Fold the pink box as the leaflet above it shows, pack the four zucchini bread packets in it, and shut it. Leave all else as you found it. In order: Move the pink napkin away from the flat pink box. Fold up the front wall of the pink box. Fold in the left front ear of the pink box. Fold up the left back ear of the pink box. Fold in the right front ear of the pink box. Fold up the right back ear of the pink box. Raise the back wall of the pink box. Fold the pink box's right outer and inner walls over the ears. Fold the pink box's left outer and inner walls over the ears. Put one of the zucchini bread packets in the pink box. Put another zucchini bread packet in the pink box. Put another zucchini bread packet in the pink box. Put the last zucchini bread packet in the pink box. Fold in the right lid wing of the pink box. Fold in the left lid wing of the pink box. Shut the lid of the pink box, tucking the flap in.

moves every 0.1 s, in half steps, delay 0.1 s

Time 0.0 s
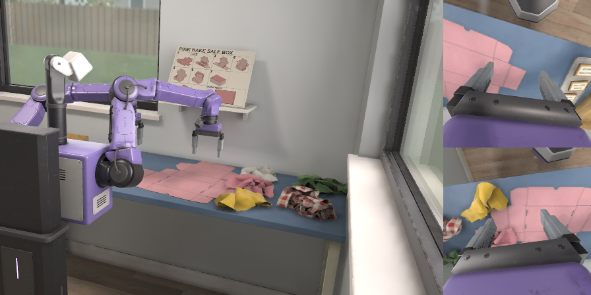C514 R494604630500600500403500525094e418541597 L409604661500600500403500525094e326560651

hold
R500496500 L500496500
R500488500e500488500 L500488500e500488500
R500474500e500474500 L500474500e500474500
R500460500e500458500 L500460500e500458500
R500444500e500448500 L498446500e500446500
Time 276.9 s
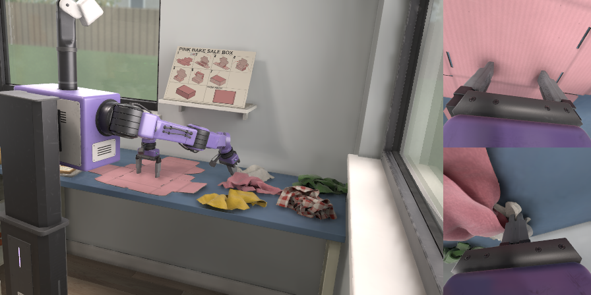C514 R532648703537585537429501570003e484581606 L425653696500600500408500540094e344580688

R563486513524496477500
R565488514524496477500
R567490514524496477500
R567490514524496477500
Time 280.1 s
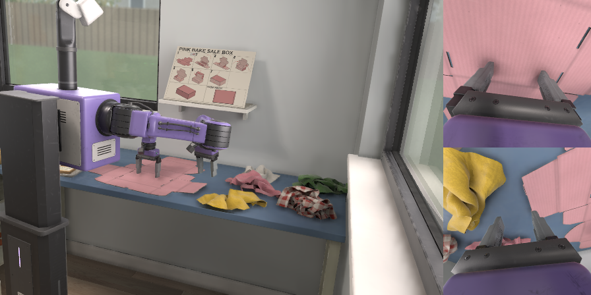C514 R494631645508599510418501557060e501566558 L425653696500600500408500540094e344580688

R476508465
hold
hold
hold
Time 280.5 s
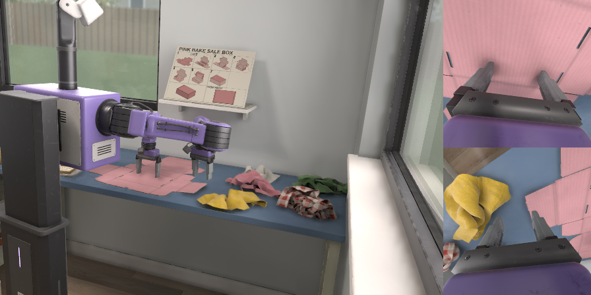C514 R491632641504600506417501556060e501566555 L425653696500600500408500540094e344579688

hold
R503514486
R503526470
R503546445
R502560431
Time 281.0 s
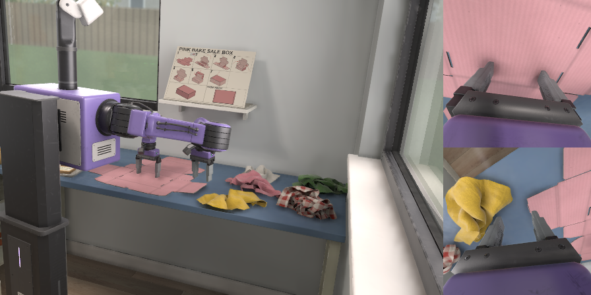C514 R491635637504600506417501556060e500566552 L425653696500600500408500540094e344579688

R503572435
R502578449
R503576472
R501568486500500500497
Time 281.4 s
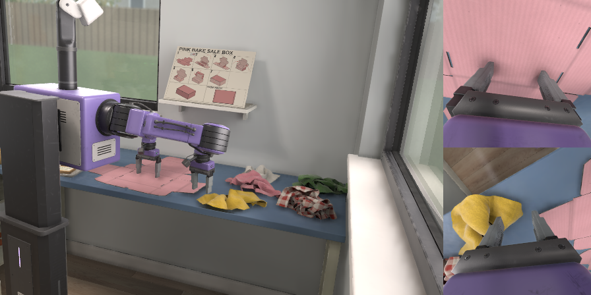C514 R492645628504600506417501556060e499567546 L425653696500600500408500540094e344579688

R501554496
R500540498
hold
R501512502
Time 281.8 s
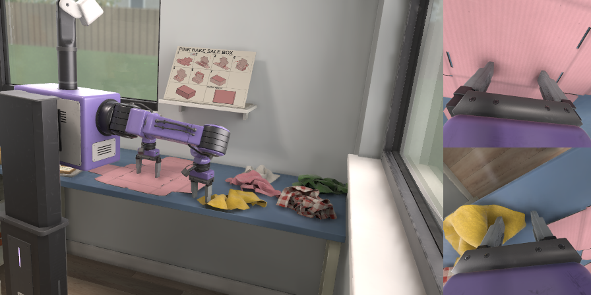C514 R492652627504600506417500556057e499568547 L425653696500600500408500540094e344579688

hold
R501502502500500500489
R500502502
R500502502500500500488
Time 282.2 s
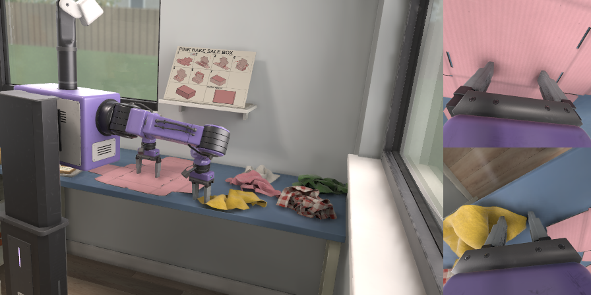C514 R492653627505600506417501556046e499568547 L425653696500600500408500540094e344579688

hold
hold
hold
R501502502500500502490
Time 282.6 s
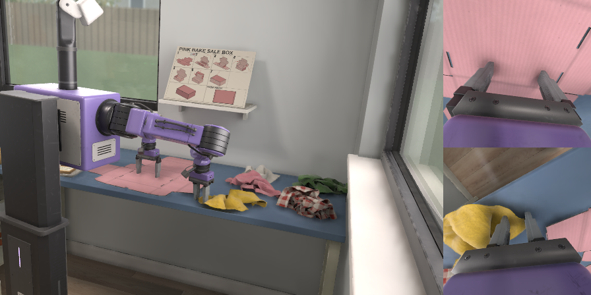C514 R492653627505600506417501556034e499568547 L425653696500600500408500540094e344579688

hold
R501502502500500500497
hold
R501502502500500500490
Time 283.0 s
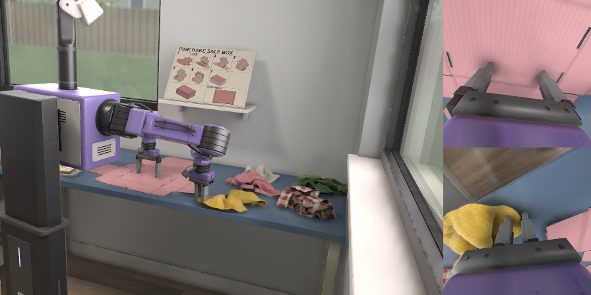C514 R492653627504600506417500556021e499568547 L425653696500600500408500540094e344579688

hold
R501502502500500500494
R500502502500500500494
hold
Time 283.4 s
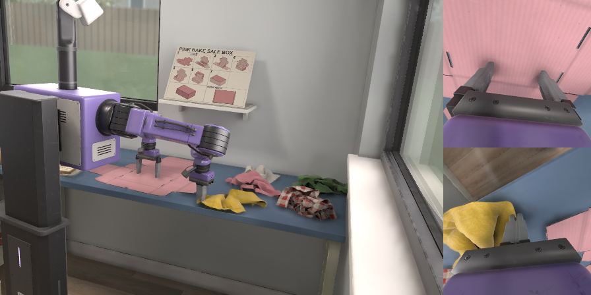C514 R492653627504600506417500556002e499568547 L425653696500600500408500540094e344579688

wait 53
R510500502
R518496502
R531492501
R539488499
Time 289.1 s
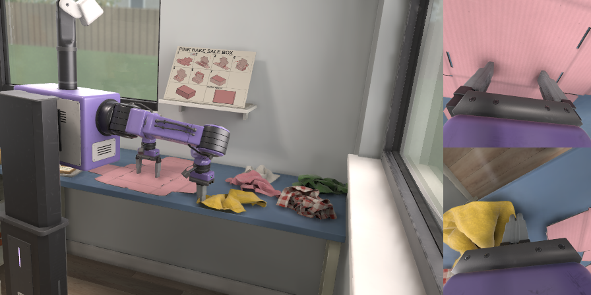C514 R493653627504600506417500556002e499568546 L425653696500600500408500540094e344579688

R550490498
R555492495
R561496494
R563498495
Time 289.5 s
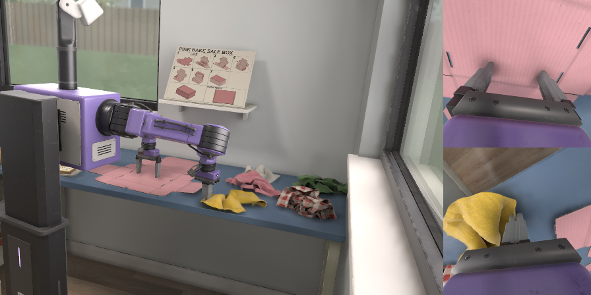C514 R500651627504600506417500555002e499567545 L425653696500600500408500540094e344579688

R565500495
R563502495500500500508
R557502495
R547502495498500500526
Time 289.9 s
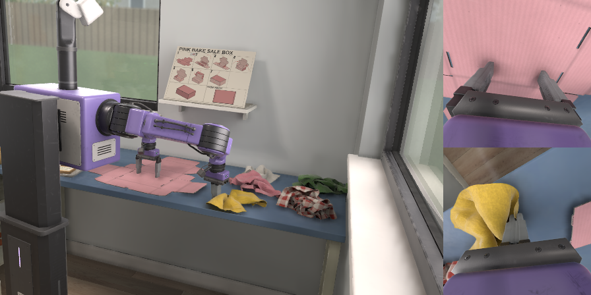C514 R509651626504600506417500556010e499566545 L425653696500600500408500540094e344579688

R532500497
R516500500498500500504
R508500502500500500500
R503500503
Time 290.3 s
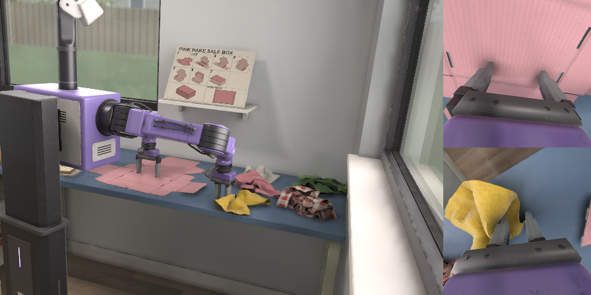C514 R514651625504600505417501556034e499566545 L425653696500600500408500540094e344579688

R501490502
R500474502500500500504
R497446503
R492424508500500500505
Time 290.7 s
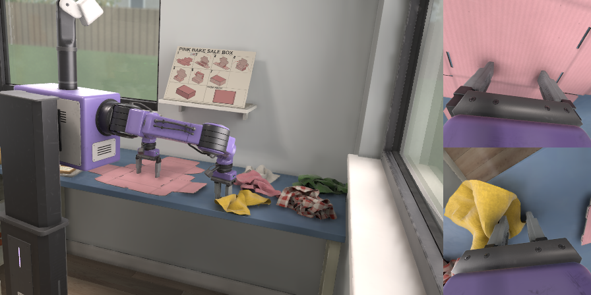C514 R514649625504600506417500556038e499566544 L425653696500600500408500540094e344579688

R481416520498498500500
R464420539498496501509e503498515
R436442569498494501500
R411462594495492503509
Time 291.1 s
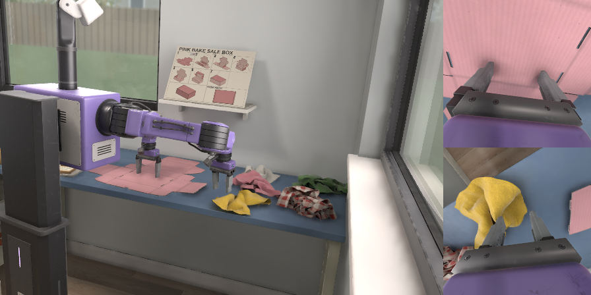C514 R511636628504600505416501555052e499564545 L425653696500600500408500540094e344579688

R392478614495490503500
R384486622495490503509e511522624
R381488625496490501500
R379490625498490501509
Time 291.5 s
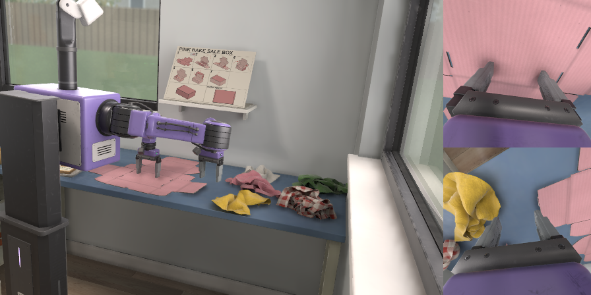C514 R495632644503600503414501551070e501567562 L425653696500600500408500540094e344579688

R379490627498490501500
R379490627497488503510e470510649
R381488627497488503500e457510650
R381490624495488503504e447508643
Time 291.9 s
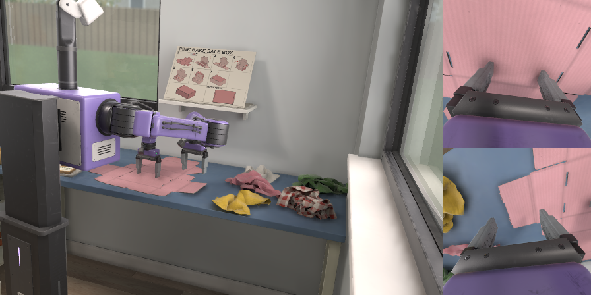C514 R477631663502600501411501546089e498569584 L425653696500600500408500540094e344579688

R395490610498490501500e445502625
R414492590498492501500e446502604
R444496561e461502567
Re480498532
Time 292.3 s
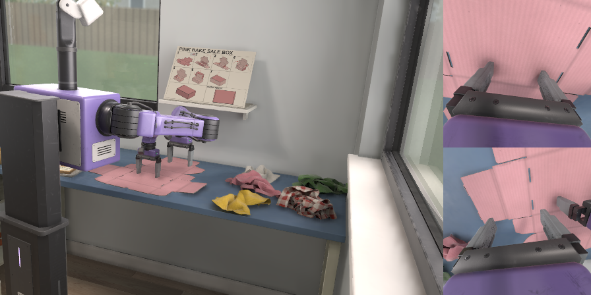C514 R462629679501600499409501541093e490569602 L425653696500600500408500540094e344580688

hold
hold
hold
hold
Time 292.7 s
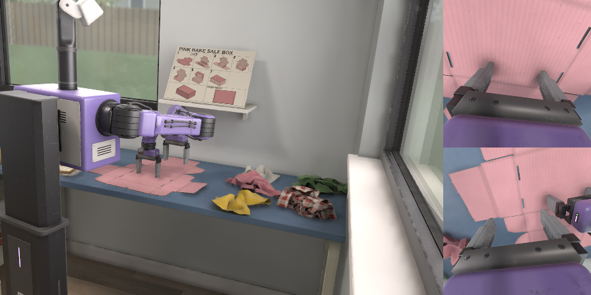C514 R459629681500600500409500541093e489569603 L425653696500600500408500540094e344580689

L503512497500496500500
L506512491500490500500
L512512486500484500500
L516512483500480498500
L516512485500482498500
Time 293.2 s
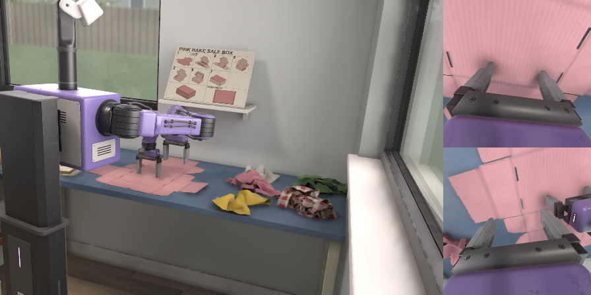C514 R459629681500600500409500541093e489569603 L426653695500600501406500535094e345579688

L511512488
L506512493500492500500
hold
hold
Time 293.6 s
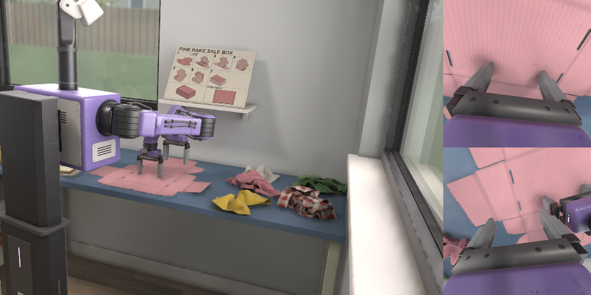C514 R459629681500600500409500541093e489569603 L428653694500600501405500530094e346579688

hold
L502512499
R504502499 L505512497 B500500502
R507502496500502500500 L507512496500500500500 B500500506
R510502494 L510512494 B500500512
R510502492 L510512494500502500500e504512493 B500500516
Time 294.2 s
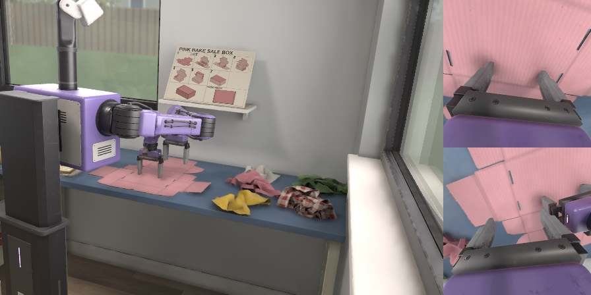C514 R459629682500600500408500540093e489569604 L427653694500600501404500529094e346579687

R513500491500504500500 L512512495 B500500519
R515500487500506500500 L516512492500504500500 B500500521
R523500481500508500500 L524512487500506500500 B500500523
R530502477500508500500e520500470 L530512485500508498500 B500500523
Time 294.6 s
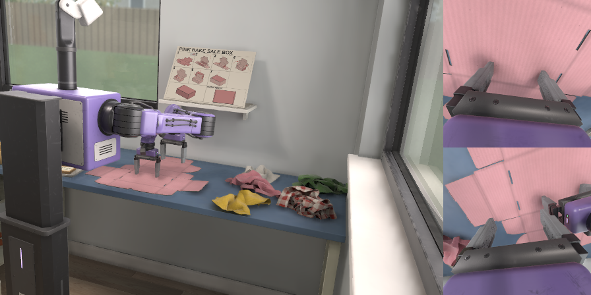C514 R455629685500600500407500537093e489568609 L423653696500600500403500525094e342580685

R533502473500508500500e520504468 L535512484500510498500 B500500521
R536502472500510500500 L539512483500510498500 B500500519
R536502472498510500500 L540512481500510500500 B500500516
R535502474498510500500 L537512482500510500500 B500500513
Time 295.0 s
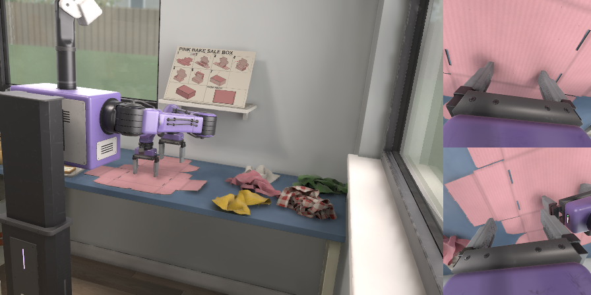C514 R454629686500600500407500536093e490568611 L422653697500600501403500525094e342580681

R533502475498508500500 L535512482e531512483 B500500508
R530502478500508500500 L533512483500508498500
R528500480 L530512485500506498500
R523500483500506500500 L526512486500506498500
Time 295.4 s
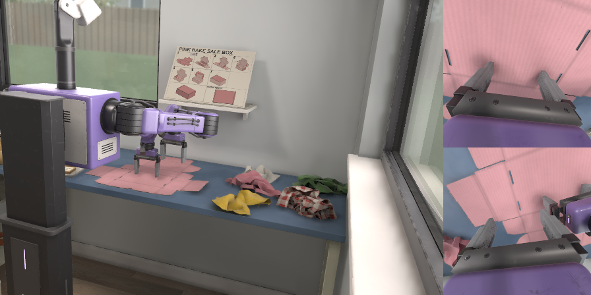C514 R457629683501600500408501539093e493568608 L425653695500600501404500527094e345580679

R515500489 L519512488
hold
R504502499
hold
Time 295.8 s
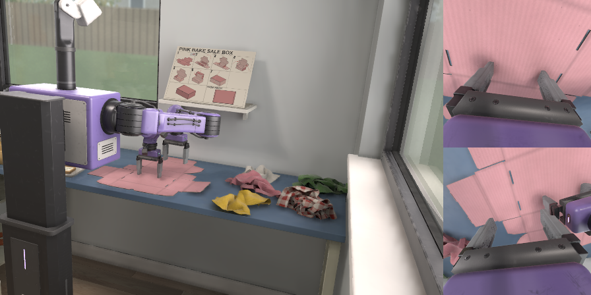C514 R459629682501600500409501541093e494567606 L427653694500600501404500529094e347580678

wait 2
L501494502500500500500
L502486500
L502468500
L500452500500502500500
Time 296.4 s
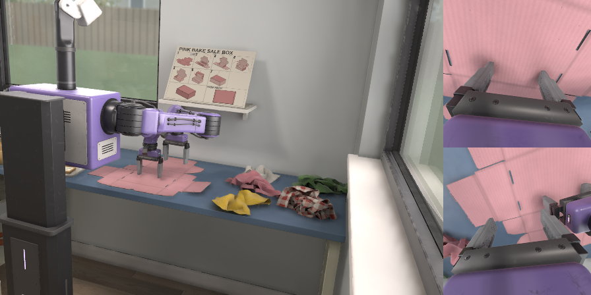C514 R459629682501600500409501541093e494568606 L428652694500600500404500529094e347579678

L496440493500510500500e487474513
R496500501 L492438484500518500500e482476514
R489506510500498500500 L486448472502536500500e478484515
R479512520500494500500 L483460459502550500500
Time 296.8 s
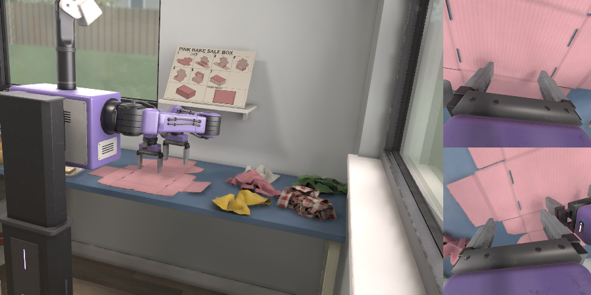C514 R459629682501600500409501541093e494567606 L427644693500600501406500534094e344576680

R465520533500490500500 L478474447501566502500
R455524541500488500500 L473482440503576503500e472500512
R455524541502488500500 L471488433503582503500e473506510
R460520536502488500500 L469490431503586503500e471506509
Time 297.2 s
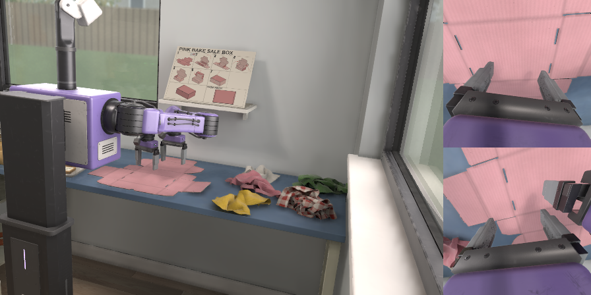C514 R454632686501600499407501536093e490569613 L424639685500600502422498562094e340575682

R473514524 L470490429503586503500e473506508
L472490429503586503500e476506506
L471492431503586503500e478508505
L471492431503586503500e481510504
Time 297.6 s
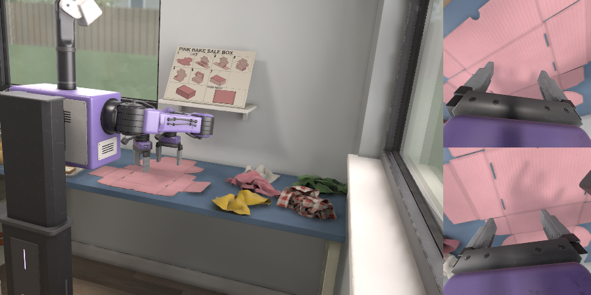C514 R450634690500600500405500532093e487570616 L419638675500600505457496590094e336576683

L472492429503586503500e483512502
L471492431503584503500e485514501
L472492436503578503500e487510501
L477492443501570502500e492508500
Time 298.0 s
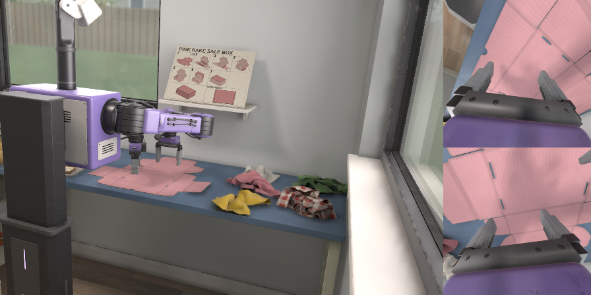C514 R450634690500600500405500532093e487570616 L415637665502600506500494600094e333578684

L482494456501556502500e494506501
L487496468501540502500
L492498482
hold
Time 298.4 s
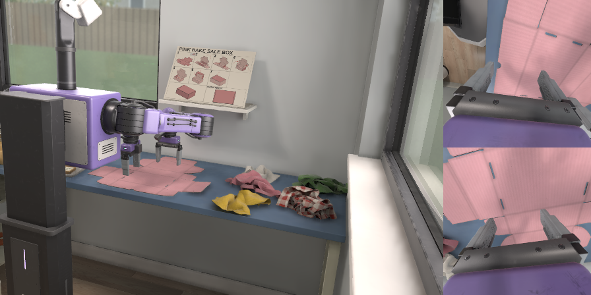C514 R450634690500600500405500532093e487570616 L412636658502600507529493595094e333578684

L497500495500504500500
hold
hold
hold
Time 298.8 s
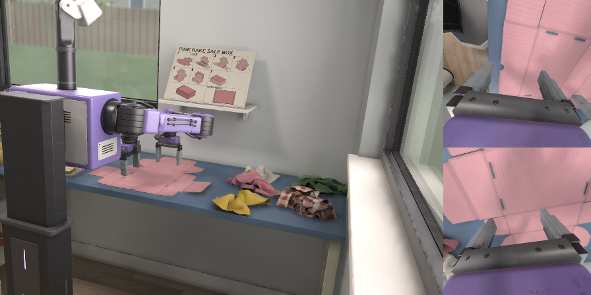C514 R450634690500600500405500532093e487570616 L412636657503600507532493595094e332578684

hold
hold
hold
R499498498 L497498497
L497496495
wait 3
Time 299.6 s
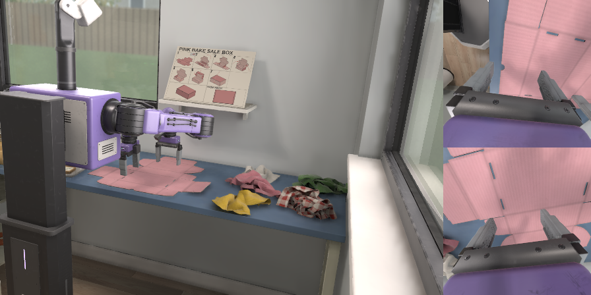C514 R450634690500600500405500532093e488570615 L412635657503600507532493595094e332578684

hold
R500512500 L500510500
R500528500 L498522500
R499552498 L498540500e498526493
R499568498e492536500 L498552500e496536491
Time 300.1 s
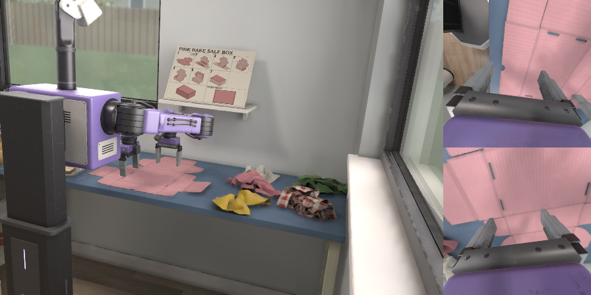C514 R450637690500600500405500532093e487571616 L411638656502600507532493595094e332579684

R499578498 L500562500e497542487
R499576498 L500564500e497540487
R500566500 L500558500e497536487
R500552500 L500550502
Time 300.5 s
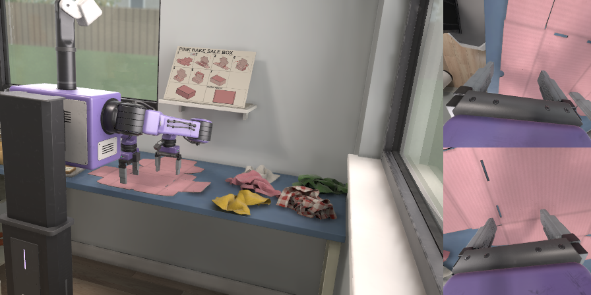C514 R449648690500600500405500532093e486577616 L412647657502600507532493595094e332585682

R500542500 L500538502
R498534500 L501526506
R500526500 L502516509
R500522500 L503508511
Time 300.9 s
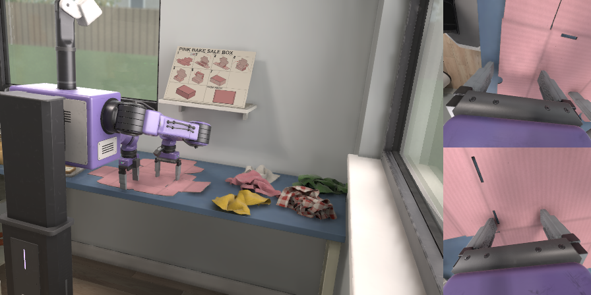C514 R449653690500600501405500532093e485579616 L412652657503600507532493595094e331588681

L504504515
R500522498 L507502520
hold
L505502514
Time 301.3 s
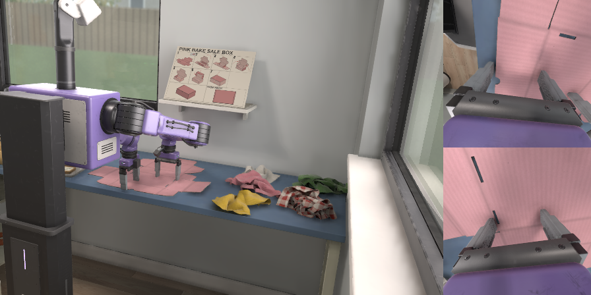C514 R449653690500600501405500532093e485579616 L412652659503600507532492595094e331588681

hold
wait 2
R500526498 L504502509
R500528498 L505504512500500500500
L507504514
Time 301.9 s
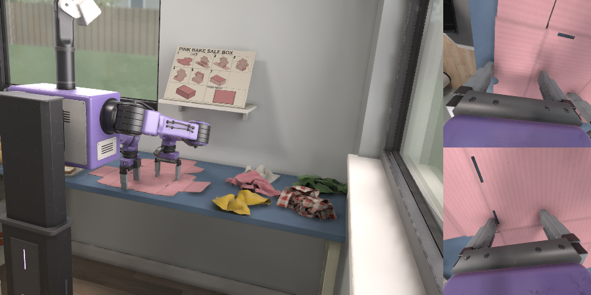C514 R449653690500600501405500532093e485579616 L412652659502600507532493594094e331588681

R500530498 L508504516
L508494516504500499500e502500500
L508484516509500496500e501494502
L508470516518498494500e501486506
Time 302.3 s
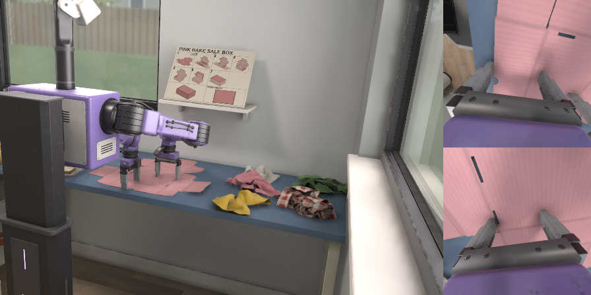C514 R449653690500600501405500533093e485579616 L412652660502600507533493594094e332588681

L508460518527498490500e502476509
L510454519534498488500e506470510
L507450514536500488500e508466510
L506444518531500489500e508464510
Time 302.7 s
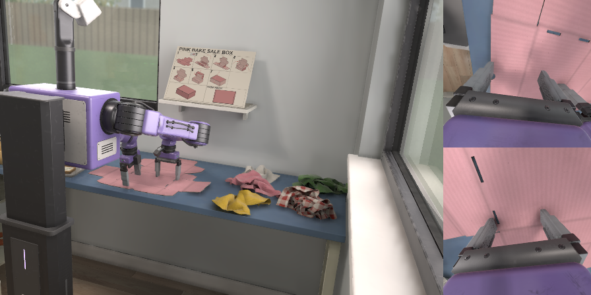C514 R449653690500600501406500533093e485579616 L413645662507597522531477592094e332584682

L508438525525500492500e506464510
L506440536
L502446550504500499500
L494458560495500503500
